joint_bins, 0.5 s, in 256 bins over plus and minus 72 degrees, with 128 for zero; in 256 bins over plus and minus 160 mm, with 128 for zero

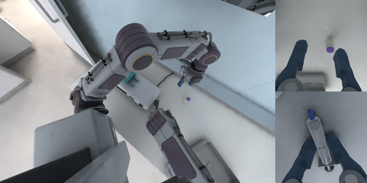R joints 124 -12 68 103 54 -26 125, 276 52 17, 0 0 -100, 99 -15 0, 16. L joints 136 -1 -1 70 -28 -66 -80, 487 164 134, -4 -16 -99, 97 -25 0, 42. Torso joints 591. Base. Camera 180 52 568, 13 34 -93, 94 -35 0

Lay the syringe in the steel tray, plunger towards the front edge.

132 133 130 131 130 125 129 37 128 128 128 128 128 128 128 148 128 128 128 128
